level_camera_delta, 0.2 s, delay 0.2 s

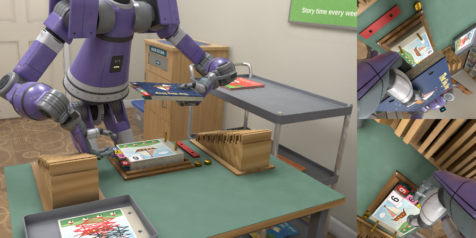R -192 444 1076, 83 22 51, -18 98 -11, 34, tips 15 22 124, 21 71 125, 4 71 125, -12 72 122. L 17 306 1244, -83 -26 -49, 21 -96 16, 12, tips 16 -35 124, 21 -63 125, 4 -62 125, -13 -60 122. Base. Camera 538, 1 31 95, 100 -4 0

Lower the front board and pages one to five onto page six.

R484438508512514477500t500500500i499500500r500499500 L468534464498499497488t501472487i499516494m501507498r501504499 B500499499
